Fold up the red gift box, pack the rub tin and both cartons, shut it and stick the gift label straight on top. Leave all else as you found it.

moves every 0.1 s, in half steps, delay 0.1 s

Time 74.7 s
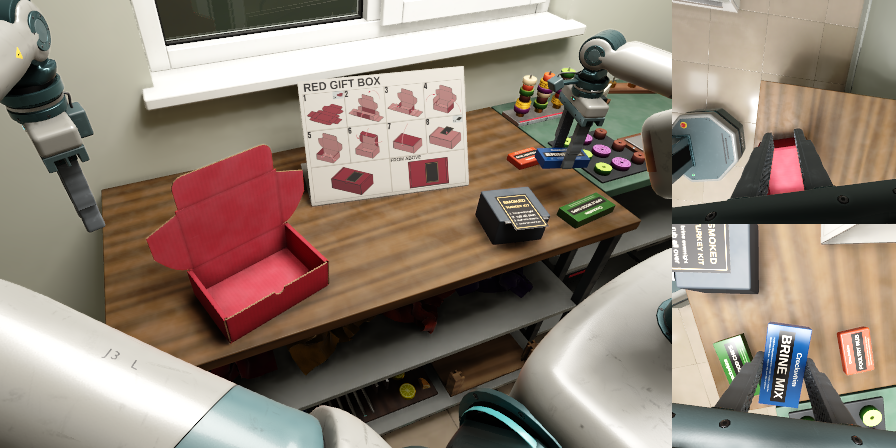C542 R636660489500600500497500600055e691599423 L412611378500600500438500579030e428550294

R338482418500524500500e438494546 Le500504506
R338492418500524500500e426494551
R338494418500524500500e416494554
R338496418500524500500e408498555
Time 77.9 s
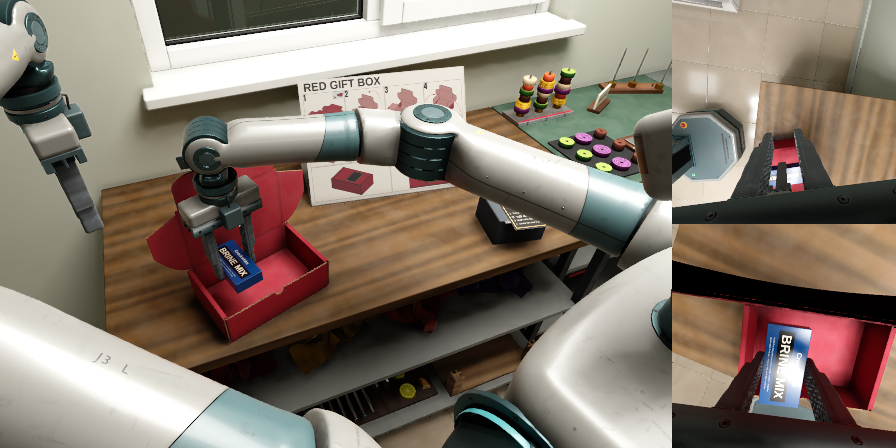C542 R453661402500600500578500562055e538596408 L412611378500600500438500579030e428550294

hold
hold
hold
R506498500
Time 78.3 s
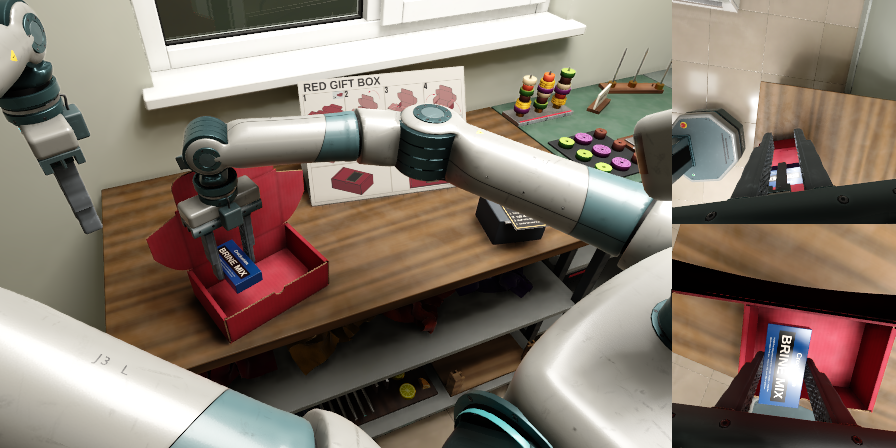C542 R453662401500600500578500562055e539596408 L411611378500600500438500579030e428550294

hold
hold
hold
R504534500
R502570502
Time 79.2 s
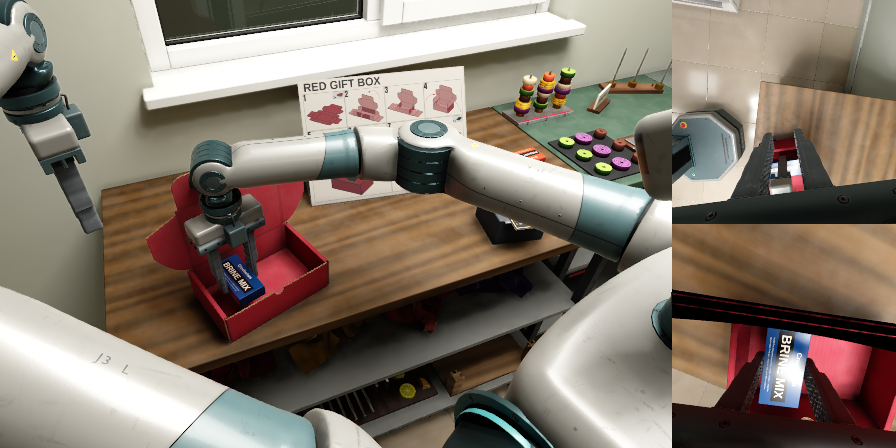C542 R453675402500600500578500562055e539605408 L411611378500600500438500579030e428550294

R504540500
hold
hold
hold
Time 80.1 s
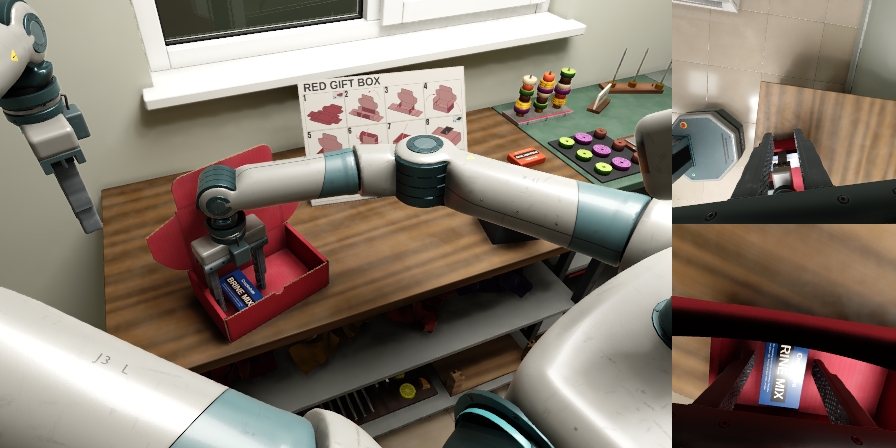C542 R453685403500600500578500562085e539610408 L411611378500600500438500579030e427550294

R504468498
R506416498
R512368501
R520338503500498500500e509410515 Le499504510
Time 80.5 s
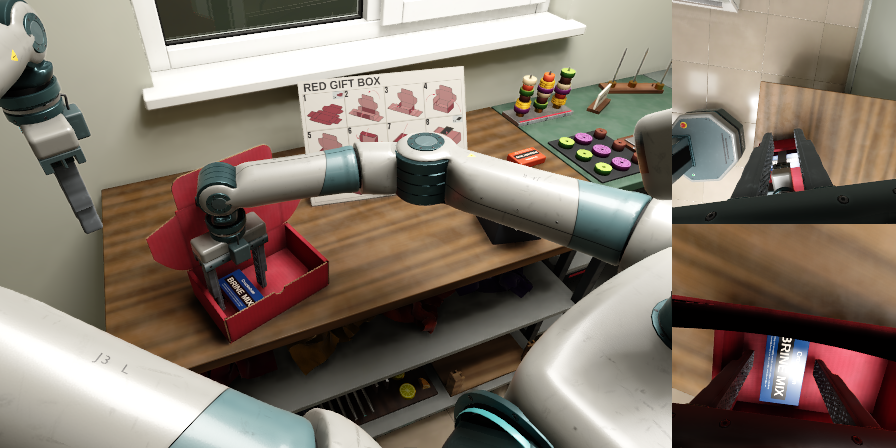C542 R453683402500600500578500562085e539608408 L412611378500600500438500579030e428550294

R547354520500492498500e533416537
R585396548502484498500e565440569
R621442575502478498500e601468598
R642474591502472498500
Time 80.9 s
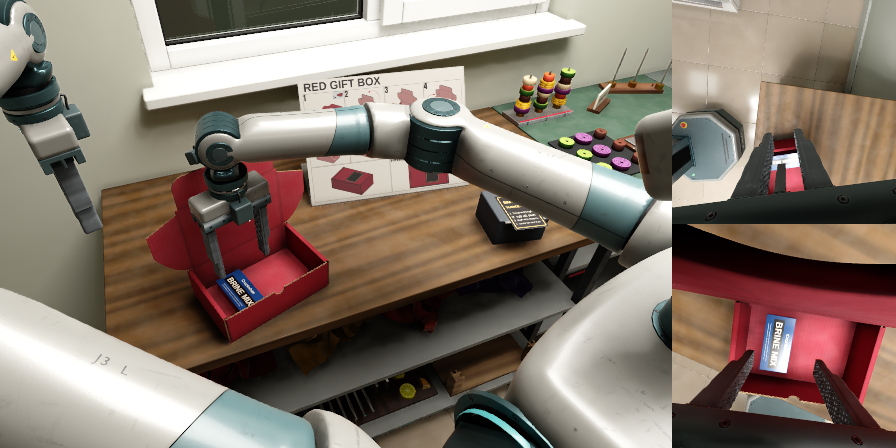C542 R459659405500600501576500565085e544595414 L411611377500600500438500579030e428550294

R651490598502470498500
R655494598502470498500
R655498596502470498500e648506587
R655498598502470498500e645500575
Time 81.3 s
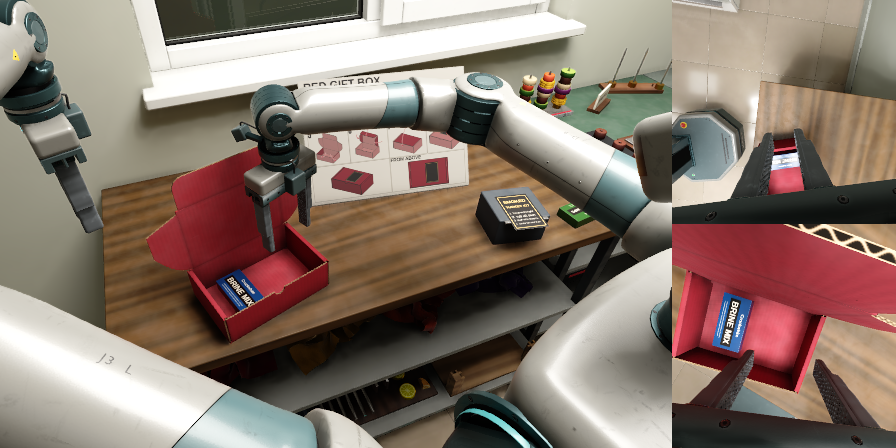C542 R480656419499600502566499575085e565594431 L412611378500600500438500579030e428551294

R655500598502468498500
R655500598502468498500
R653498598502470498500
R653498598502470496500
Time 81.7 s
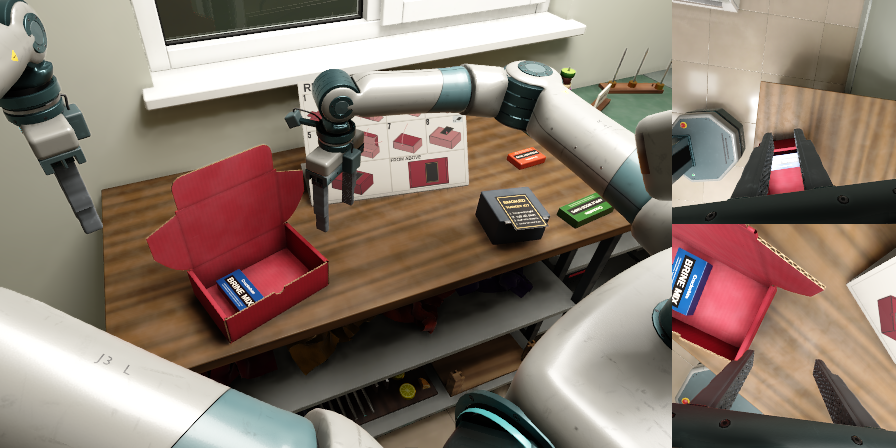C542 R504656434499600504552497585085e589594442 L412611378500600500438500579030e427551294

R653498598502470496500e649500525
R653498598502470496500 Le501498508
R653496598502470498500
R651496598502470498500
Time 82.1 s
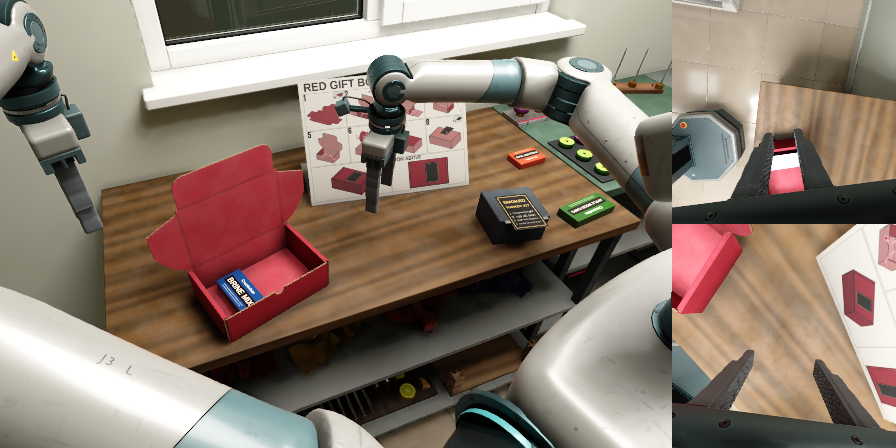C542 R527656450500600505537496593085e613594447 L412611378500600500438500579030e428551294

R651498598504470498500
R651498598504470498500
R651496598504470498500
R651496598504470498500
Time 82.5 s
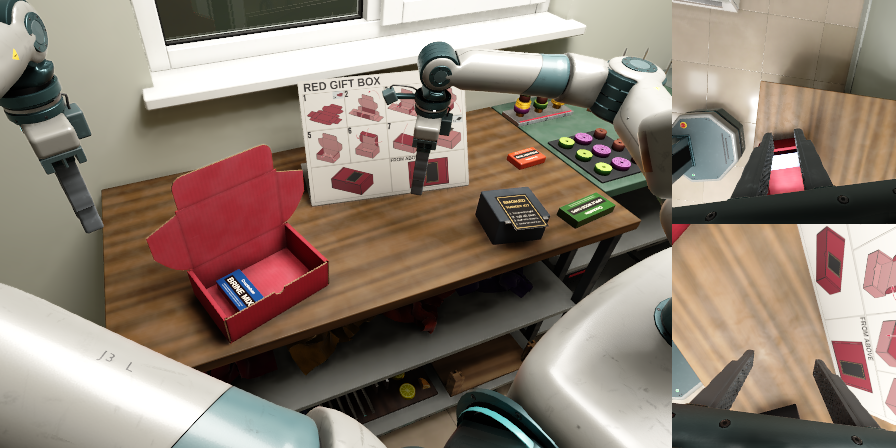C542 R550655465499600506522494597085e635594447 L412611378500600500438500579030e428550294

R651498598502470498500
R651498598502470498500e600502471
R649498599502470498500e584500474
R647498601500468498500e570496475
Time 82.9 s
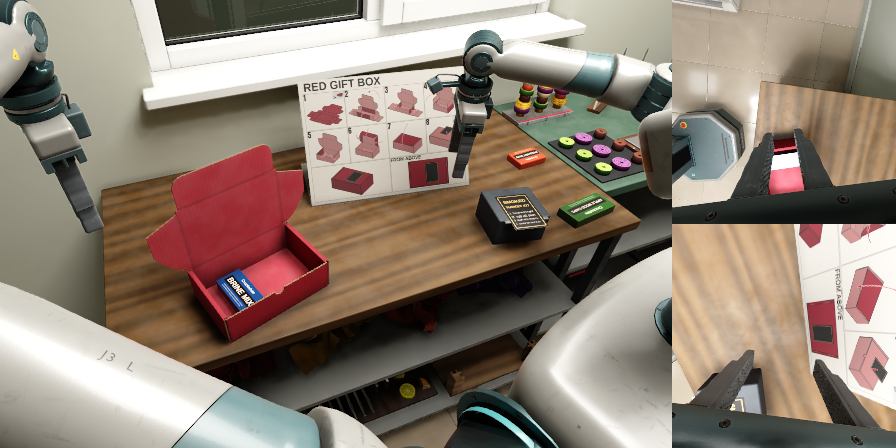C542 R574655480498600507506493600085e653596443 L412611378500600500438500579030e428550294

R645498603500468498500
R645502605498468498500
R640502607498470498500
R640504609496470496500
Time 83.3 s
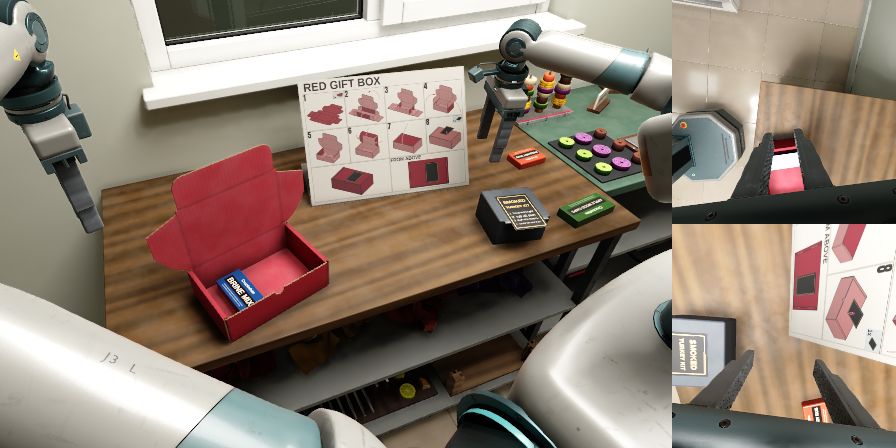C542 R596655496498600506489494599085e664596439 L412611378500600500438500579030e428551294

R638510609496470496500
R636518608494468496500e459502517
R625540602494470496500e440508522
R612570591496474496500e426520529
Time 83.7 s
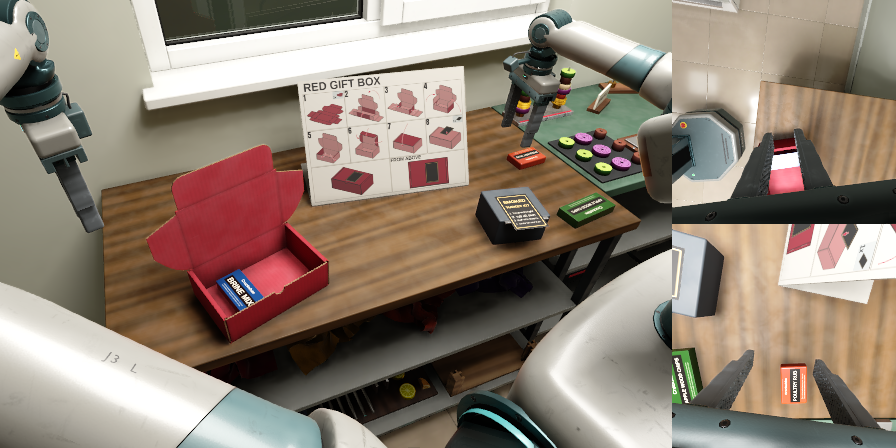C542 R618657513498600502473497596085e664597439 L412611378500600500438500579030e428550294

R589582569498480496500
R557562542
R529532520
hold
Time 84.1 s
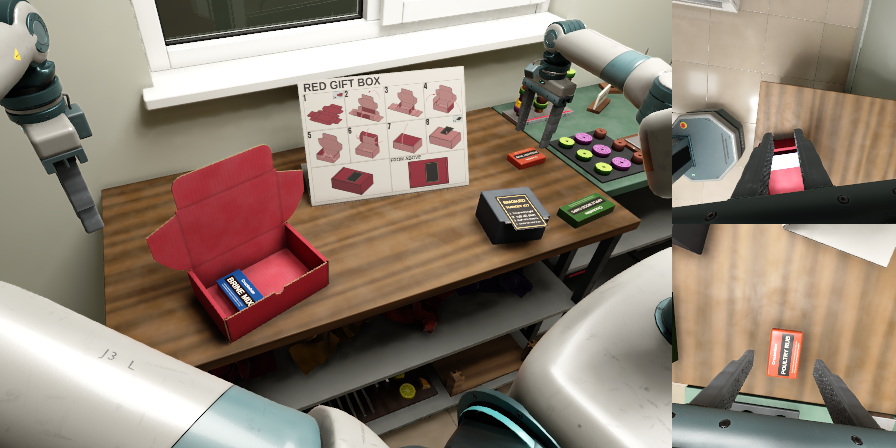C542 R633666525499600499462500592085e654600443 L412611378500600500438500579030e428550294

R502500500502498498500
R498498498
hold
hold
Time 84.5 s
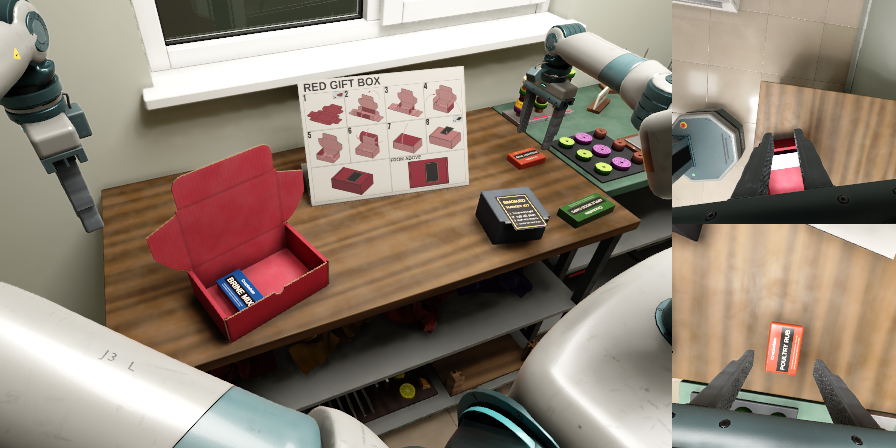C542 R635669527500600500460500592085e653600443 L412611378500600500438500579030e428550294

hold
hold
R496496496
hold
hold
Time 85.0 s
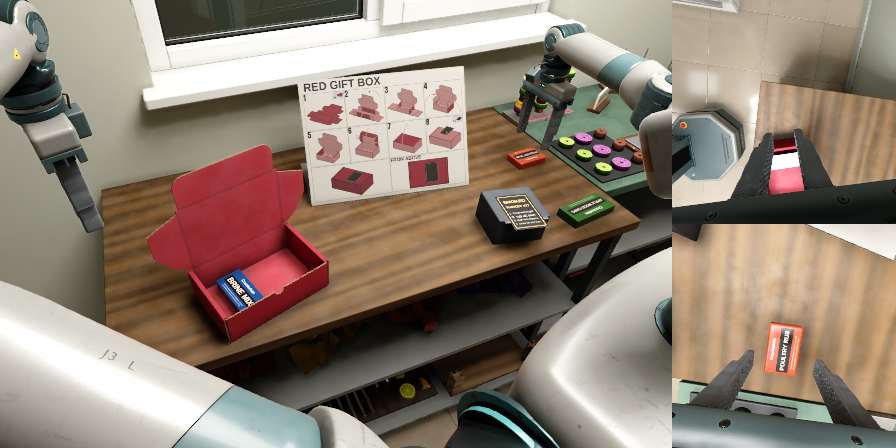C542 R635669527500600500460500592085e653600443 L412611378500600500438500579030e428550294

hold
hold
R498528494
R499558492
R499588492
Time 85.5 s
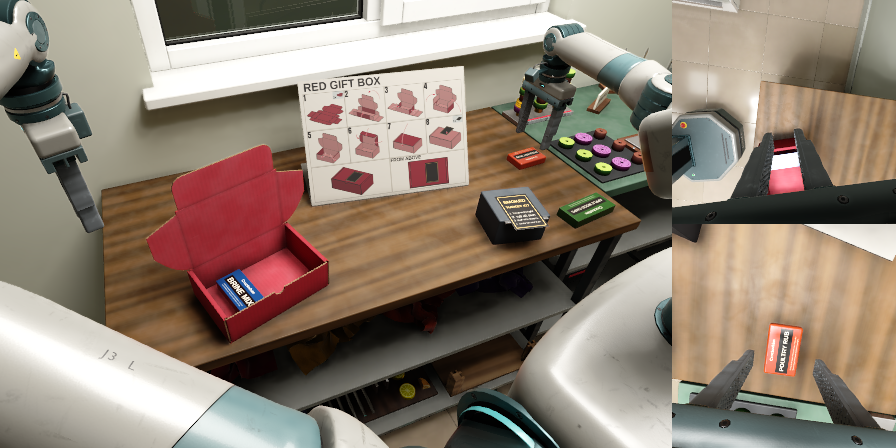C542 R634669527500600500460500592085e653601443 L412611378500600500438500579030e428550294

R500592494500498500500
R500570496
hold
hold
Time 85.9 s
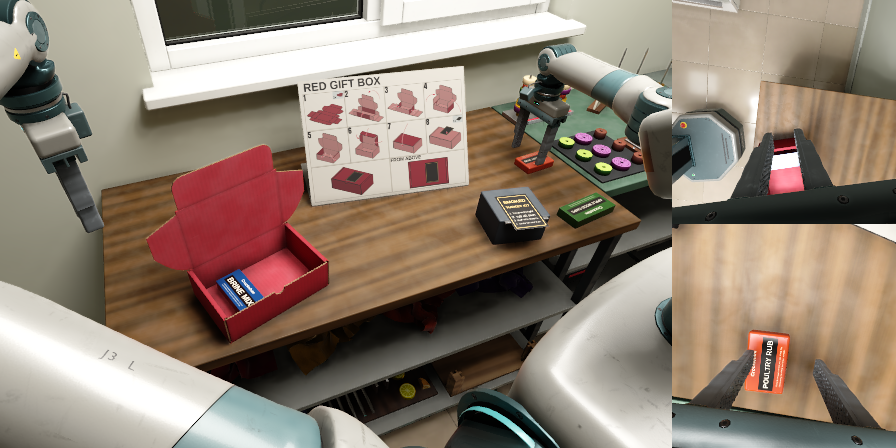C542 R634681526500600499459500591084e652607443 L412611378500600500438500579030e428550294

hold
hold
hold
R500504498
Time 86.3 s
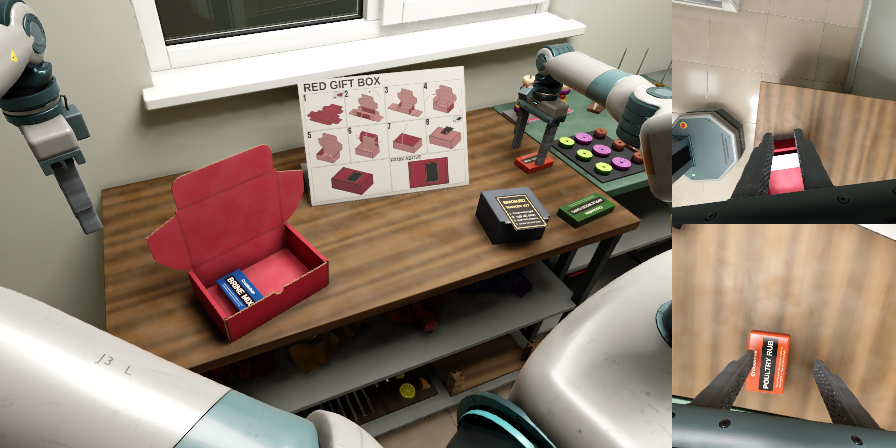C542 R634681526501600498459503591084e649607444 L412611377500600500438500579030e428550294

R502480498
R511462491
R519452481506498504500
R526468470e568482479
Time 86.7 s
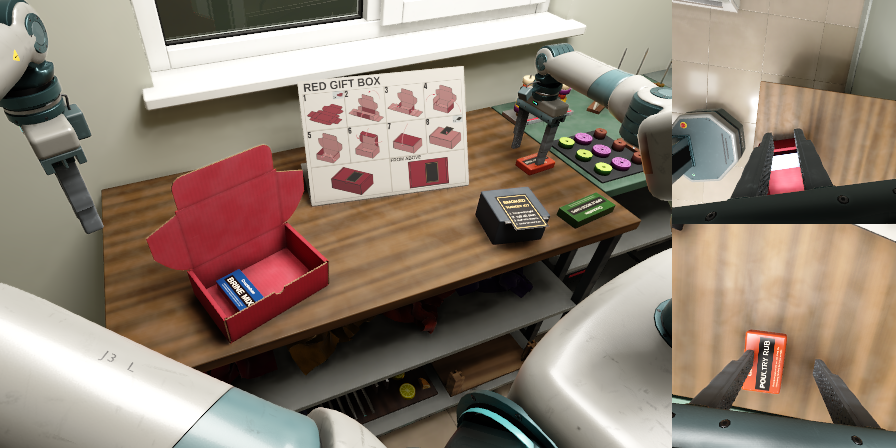C542 R634680526501600498459502591085e652606443 L412612378500600500438500579030e428550294

R525502466504496502500
R516540475
R509560485500498500500
R502550494
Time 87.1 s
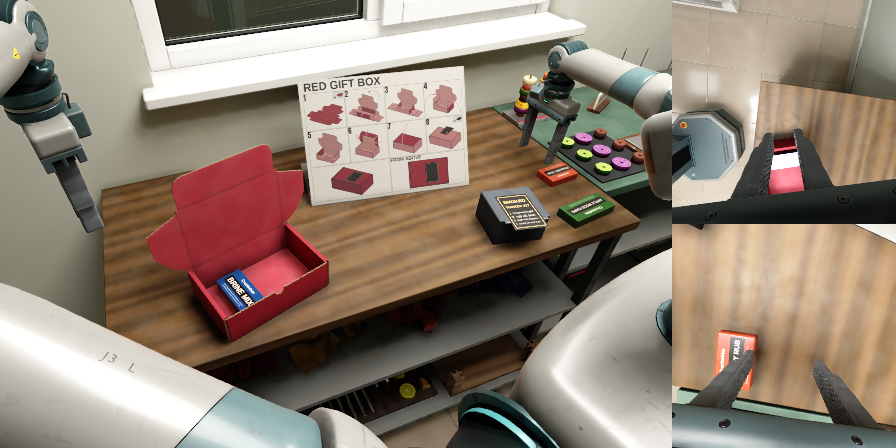C542 R638678521500600500458500591085e663605439 L412611378500600500438500579030e428550294

L500500498
hold
R500530498
hold
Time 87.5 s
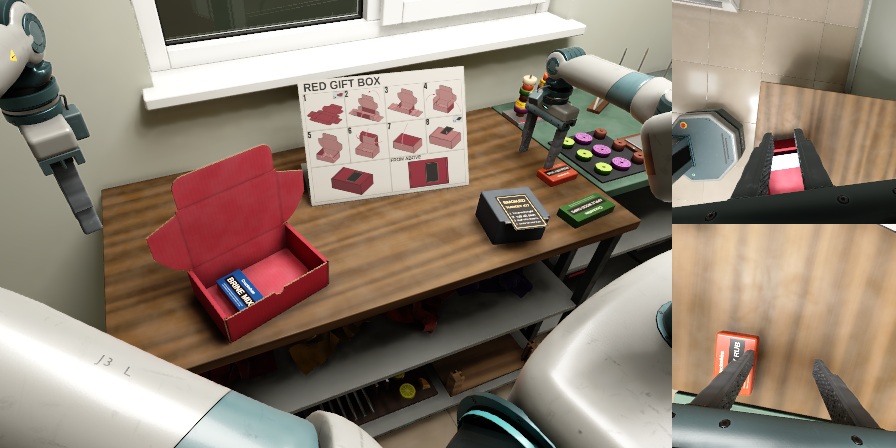C542 R638681521501600499457501590084e661606440 L412611377500600500438500579030e428550294

hold
R500500498
R502474494
R515460483
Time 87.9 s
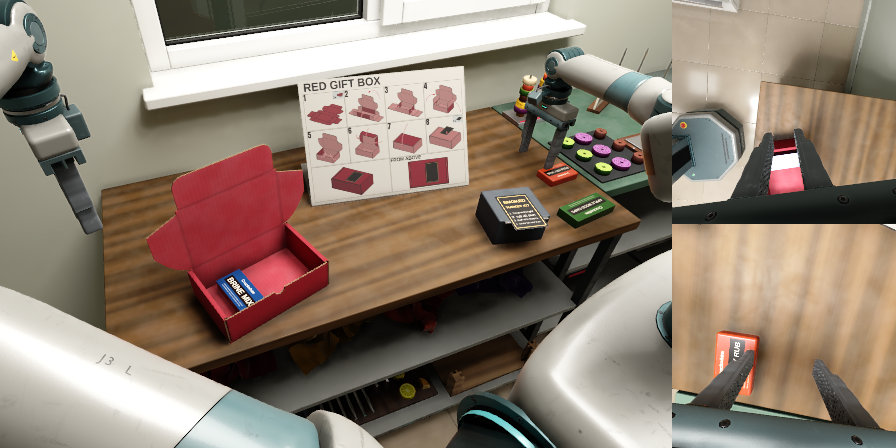C542 R638681521501600498457503590085e660606441 L412611377500600500438500579030e428550294

R531450466
R544458445
R551474434
R549500433e582492454
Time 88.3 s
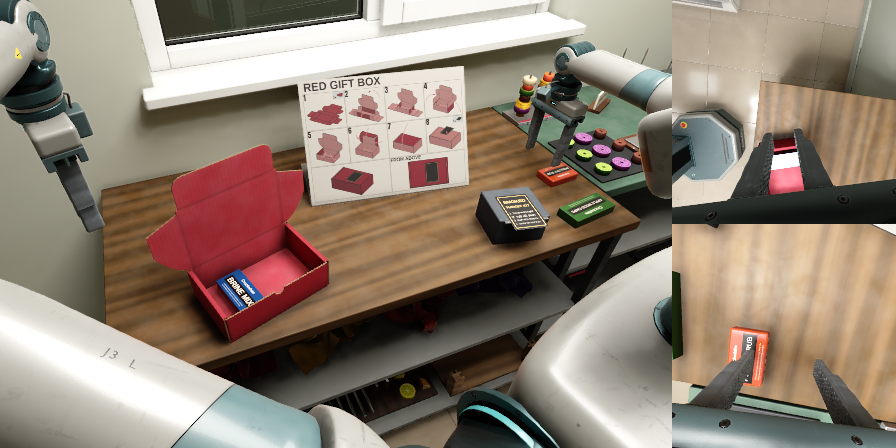C542 R642676517500600500457500590085e670604436 L412611378500600500438500579030e428550294

R542522443
R529548460
R516564477
R507556488
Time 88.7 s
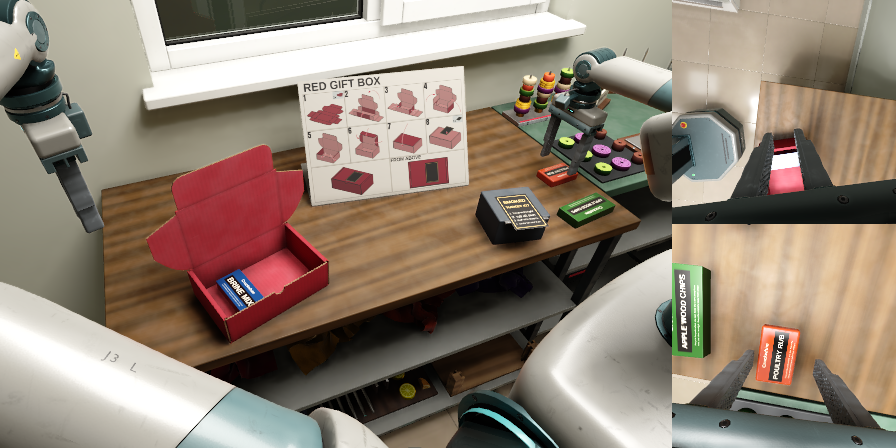C542 R648678508500600501457499590085e682603429 L412611378500600500438500579030e428550294

hold
hold
hold
hold
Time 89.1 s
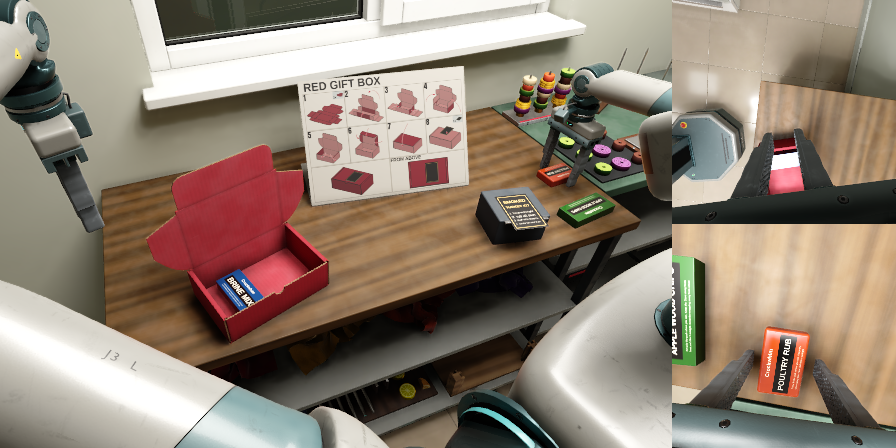C542 R649685507500600500457500590085e682605429 L412611378500600500438500579030e428550294

R498498494500502500471
R499498492
hold
R500490494500502500500
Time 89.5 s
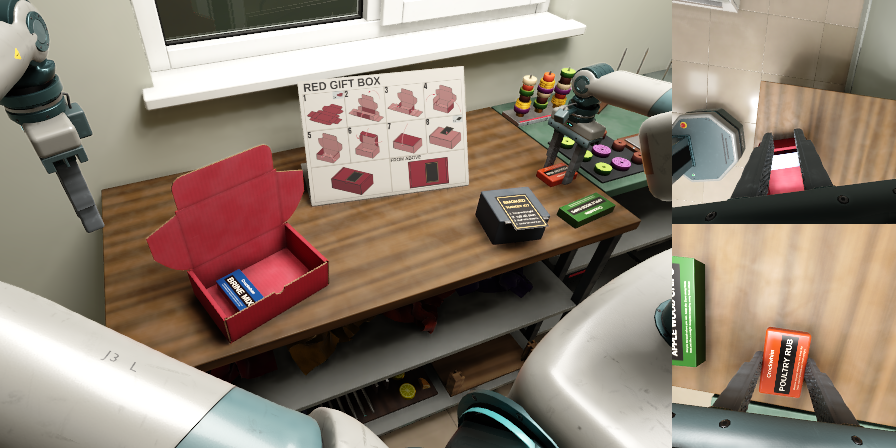C542 R649685507500600500458500591058e683605429 L412611378500600500438500579030e428550294

R500454496
R500410498
R500374498
R498362496
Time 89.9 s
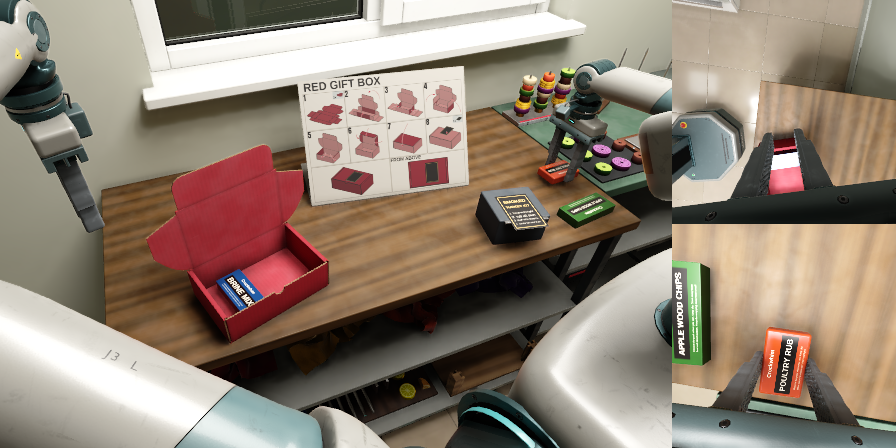C542 R649680506500600500459500591058e683604428 L412611378500600500438500579030e428550294

R500394496
hold
hold
R500492498
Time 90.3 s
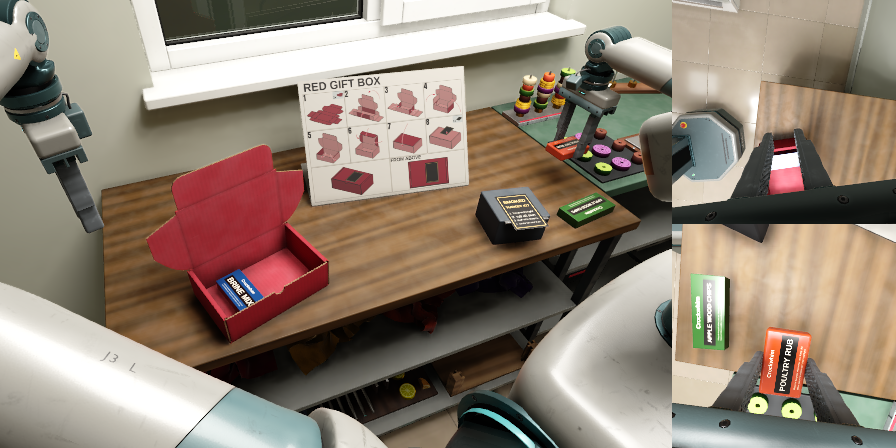C542 R649663506500600500459500591058e684600428 L412611378500600500438500579030e428550294

hold
hold
R452478474500510500500e492490503
R406462449500520500500e490486505
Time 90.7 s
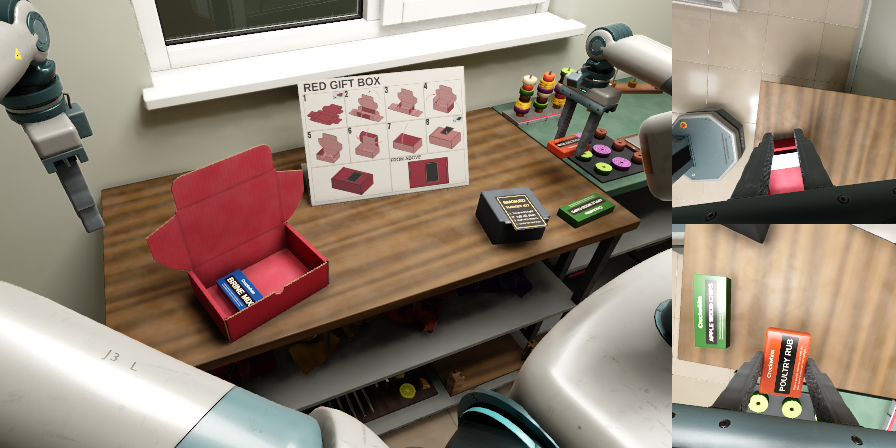C542 R649662506500600500459500591058e684600428 L412611378500600500438500579030e428550294

R361458427500528500500e483484511
R344470416500532500500
R338484412500534500500
R334492411500536500500
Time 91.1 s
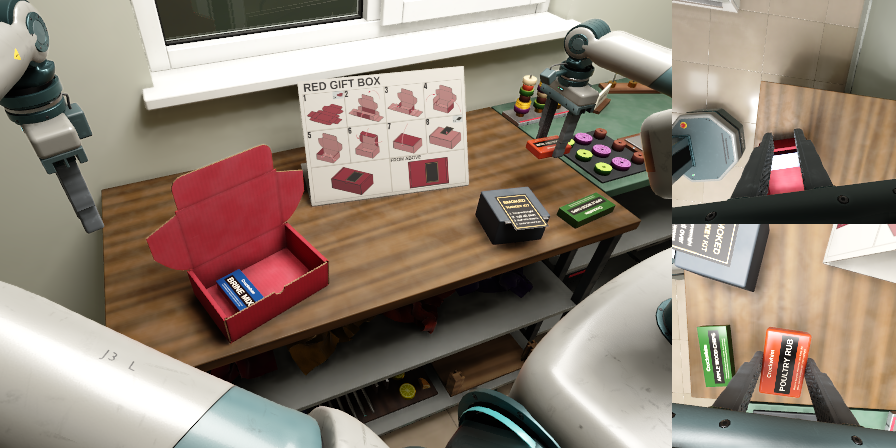C542 R630657497500600500472500596058e683597429 L412611378500600500438500579030e428550294

R334496411500536500500e439500536
R334496411498536502500e427494541
R334496409498536502500
R334496409498536502500
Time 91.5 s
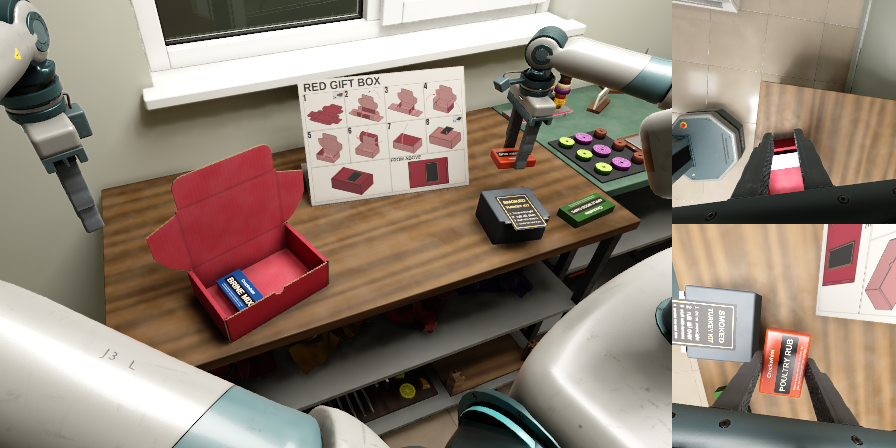C542 R604657484500600501491499600058e675597434 L412611378500600500438500579030e428550294

R334496411500536500500
R334498411500536500500
R334498411500536502500e372496543
R336498412498534502500
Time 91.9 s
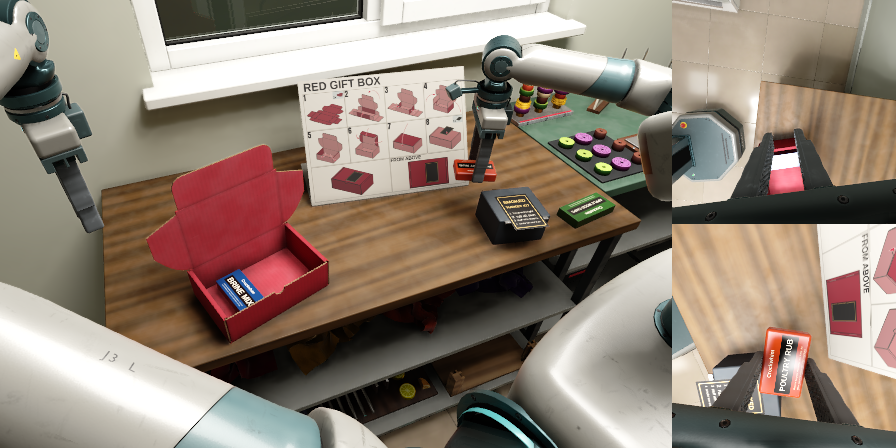C542 R578657470501600501510499599058e660597441 L412611378500600500438500579030e428550294

R336496412498534502500
R336496412498534502500
R336498412500536502500
R336498412500536502500e343496510
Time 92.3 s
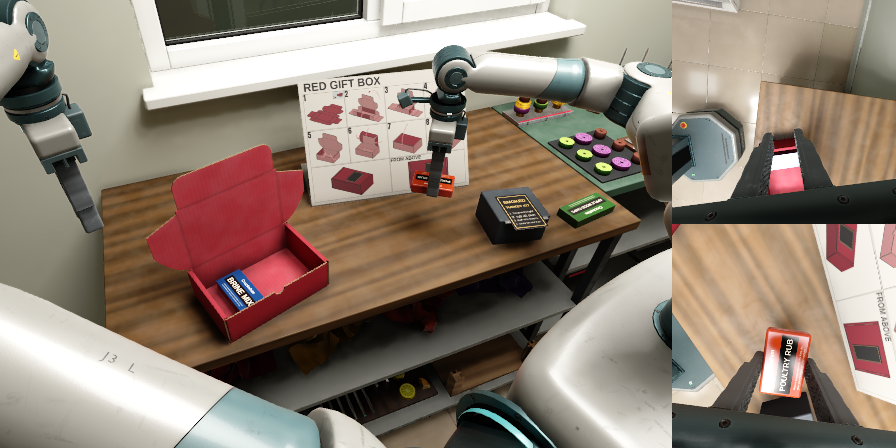C542 R552657457500600500529500596058e639596446 L412611378500600500438500579030e428550294

R336498412500536500500e335494502
R338496412500536500500e332492491 Le499500508
R338498412500536500500e333498481
R338498414500536502500e332498469 Le503510508
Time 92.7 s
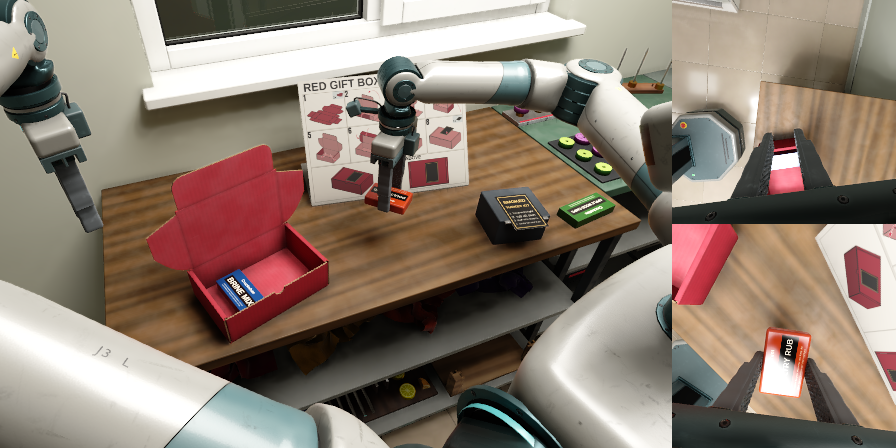C542 R530657446501600500545500590058e614595447 L412611378500600500438500579030e427549293

R336496414500536502500e335498460
R338496414502534502500e331496447
R338498412502534502500e330496435
R338502414502534502500
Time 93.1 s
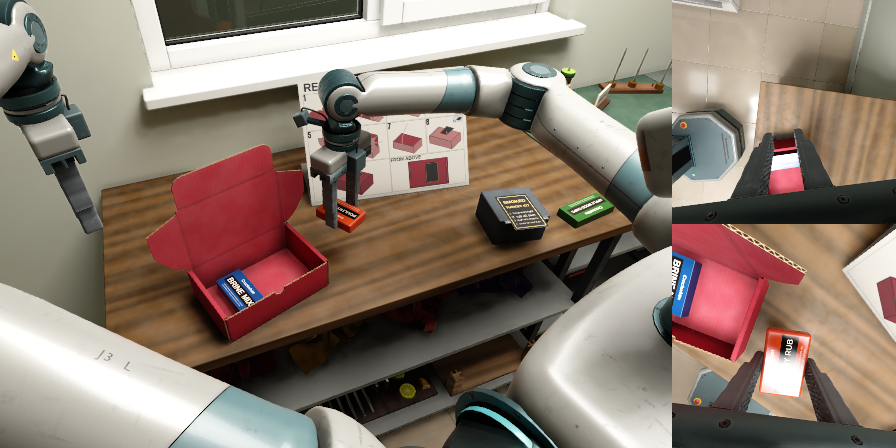C542 R501657431501600500563500578058e588595442 L412611378500600500438500579030e428550293

R340516414500534502500
R350528421500534502500
R392528440
R440518465502514502500
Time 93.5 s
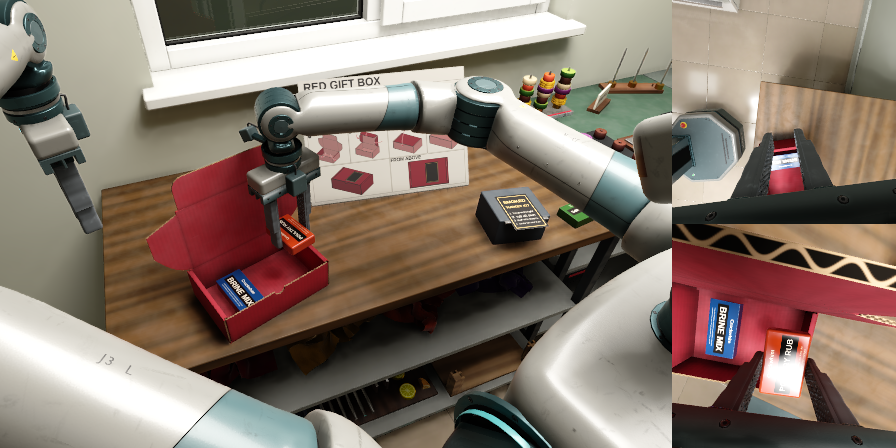C542 R476660418501600499576500565058e563595430 L411611378500600500438500579030e428550294

hold
hold
hold
R502498500500500502500
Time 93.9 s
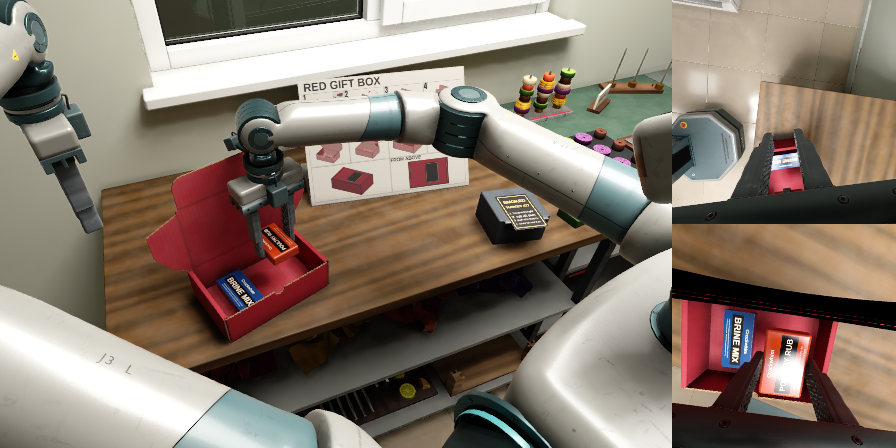C542 R471661416500600500578499562058e556597425 L412611378500600500438500579030e428550294

R502504500
R502534500
R502572502e498538498
R502602502
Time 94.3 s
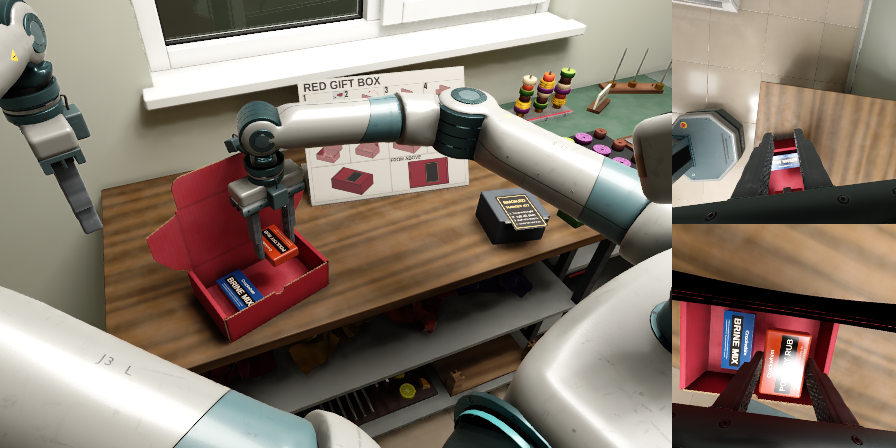C542 R471664416500600500578500562058e556598425 L412611378500600500438500579030e428550294

R502614502
R502596500
R502572498
R502540500
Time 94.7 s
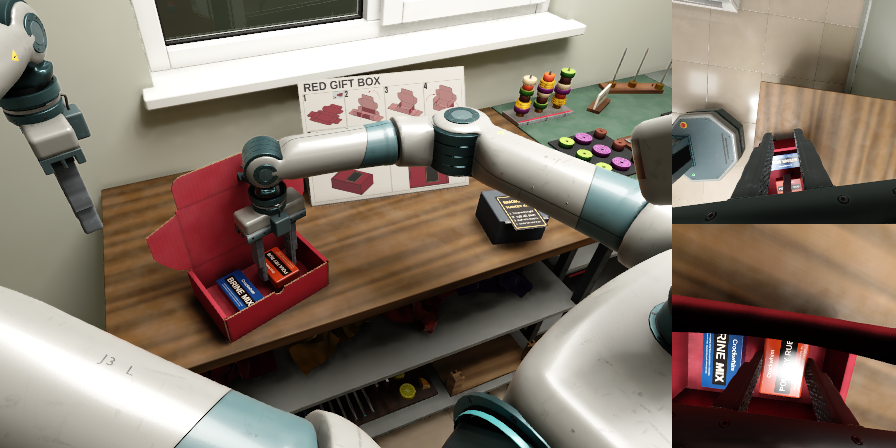C542 R471679416500600500578500562058e556607425 L412611378500600500438500579030e428550294

hold
R504506500
hold
hold
R504500500500500500526
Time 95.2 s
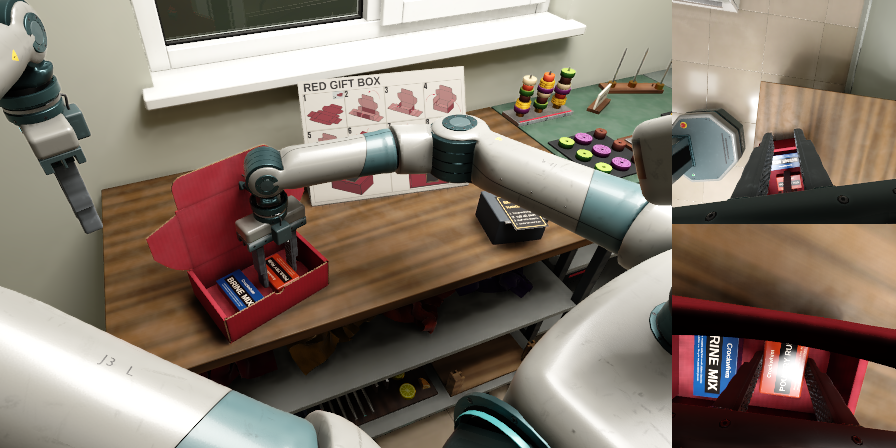C542 R470684416500600500578500562058e556610424 L412611378500600500438500579030e428550294

hold
hold
hold
R502488498
R504444496
